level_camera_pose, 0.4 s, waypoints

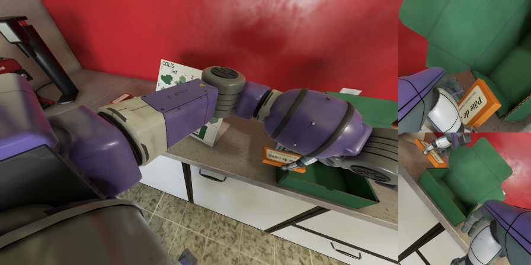R 467 343 -32, 18 98 7, 10 -9 99, 50, tips 15 14 125, 21 79 126, 4 79 125, -13 80 121. L 276 367 238, -32 94 12, -35 0 -94, 53, tips 15 -13 124, 20 -81 125, 4 -81 125, -12 -76 122. Base. Head 42 46. Camera 1385, 0 72 69, 100 0 0
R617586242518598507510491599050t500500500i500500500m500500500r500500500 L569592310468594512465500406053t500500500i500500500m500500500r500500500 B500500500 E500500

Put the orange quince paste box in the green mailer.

R616586242518598507510491599050 L569592310468594512464500407039t500482497i500508499m500508499r499502500 B521447499
